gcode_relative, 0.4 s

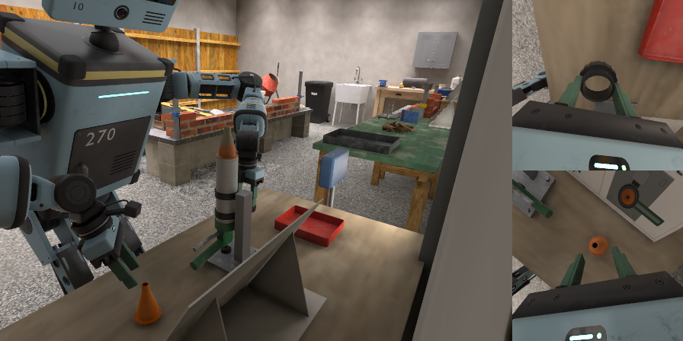R 371 -236 129, 33 28 -90, 65 -76 0, 50. L 399 257 102, 0 0 -100, 96 -28 0, 54. Base. Camera 815 -638 558, -37 87 -33, 91 41 4

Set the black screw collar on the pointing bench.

T2 G91 G1 X-0.4 Y-0.3 Z-51.1 A0.1 B0.0 C-2.2 S44.8
